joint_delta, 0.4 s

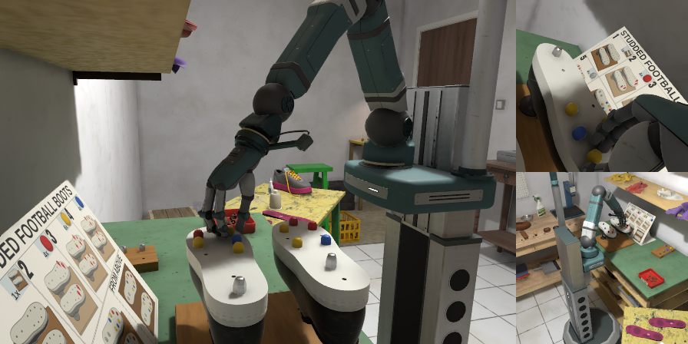R joints -29 24 114 5 0, 535 284 197, 0 0 -100, 87 49 0, 23, tips 15 28 124, 24 66 125, 6 66 125. Torso joints 713. Base. Camera 638 882 409, -24 -95 -19, -97 24 1

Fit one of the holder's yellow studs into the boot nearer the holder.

R501482495523499499t500500500i500501500m500499500 B500500500
